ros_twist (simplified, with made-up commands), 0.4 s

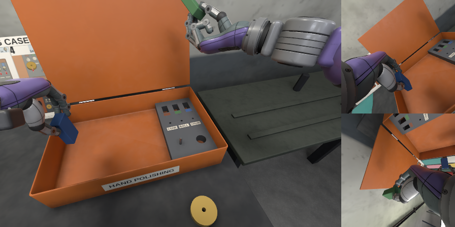R 593 -171 360, 81 33 49, 19 63 -75, 15, tips 15 30 125, 24 59 126, 6 60 125, -10 43 56. L 453 165 212, 21 -2 -98, -97 9 -21, 30, tips 15 -23 124, 24 -67 126, 6 -68 125, -10 -43 56. Base. Head -12 44. Camera 180 -17 452, 70 -15 -69, -21 -98 0

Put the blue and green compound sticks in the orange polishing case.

right_twist: {linear: {x: 0.027, y: -0.076, z: -0.057}, angular: {x: 0.29, y: 0.41, z: -0.34}}
right_gripper: {position: 0.000}
right_thumb: {thumb_x: 0.000, thumb_y: 0.000, thumb_z: 0.000}
right_index: {index_x: 0.000, index_y: 0.000, index_z: 0.000}
right_middle: {middle_x: 0.000, middle_y: 0.000, middle_z: 0.000}
right_ring: {ring_x: 0.000, ring_y: 0.000, ring_z: 0.000}
left_twist: {linear: {x: 0.000, y: 0.000, z: 0.000}, angular: {x: 0.00, y: 0.00, z: 0.00}}
left_gripper: {position: 0.015}
left_thumb: {thumb_x: 0.000, thumb_y: 0.000, thumb_z: 0.000}
left_index: {index_x: 0.000, index_y: 0.000, index_z: 0.000}
left_middle: {middle_x: 0.000, middle_y: 0.000, middle_z: 0.000}
left_ring: {ring_x: 0.000, ring_y: 0.000, ring_z: 0.000}
cmd_vel: {linear: {x: 0.000, y: 0.000}, angular: {z: 0.000}}
head: {pan: 0.00, tilt: 0.00}
